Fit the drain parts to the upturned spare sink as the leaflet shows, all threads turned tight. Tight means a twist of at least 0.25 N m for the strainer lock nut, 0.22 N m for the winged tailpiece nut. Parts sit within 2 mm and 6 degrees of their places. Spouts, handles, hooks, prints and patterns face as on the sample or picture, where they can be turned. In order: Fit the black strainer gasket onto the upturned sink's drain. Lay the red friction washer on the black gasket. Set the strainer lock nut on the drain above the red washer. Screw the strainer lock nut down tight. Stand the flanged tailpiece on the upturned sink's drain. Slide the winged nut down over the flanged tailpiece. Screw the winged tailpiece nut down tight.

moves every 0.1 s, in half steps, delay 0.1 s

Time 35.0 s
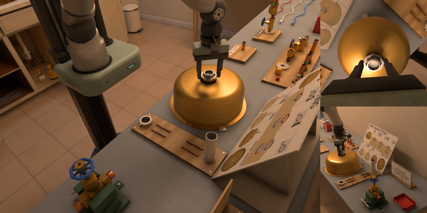C541 R536610416500600500402500519059e467493402

R502500500500616502500
R502500500500616502500
R502500500500616502500
R502500500500616500500
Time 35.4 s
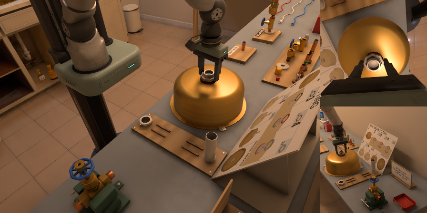C541 R536610416500600500452500588059e470489412

R502500500500616500500
R502500500500618500500
R502500500500618500500
R502500500500616500500e508496531
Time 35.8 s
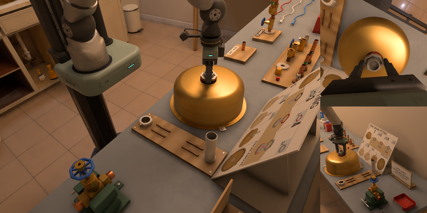C541 R536610416500600500539500592059e472487421

R502500500500616500500
R502500498500616500500
R502500498500616500500
R502500498500616500500
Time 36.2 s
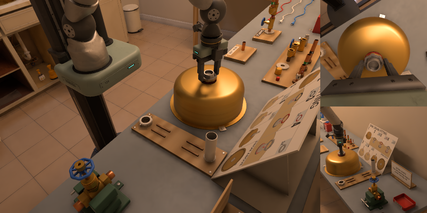C541 R536610417500600500596500528059e474486428

R502500498498616500500
R502500498498618500500
R500500498500618500500
R500500498500616500500
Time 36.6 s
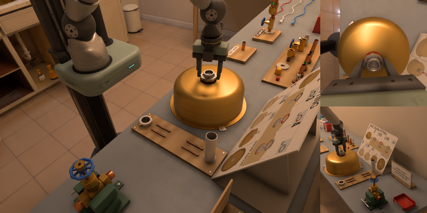C541 R536610417500600500582500443059e476486436

R500500498500616500500
R500500498500616500500
R500500500500614502500e512504531
R500500500500594502500
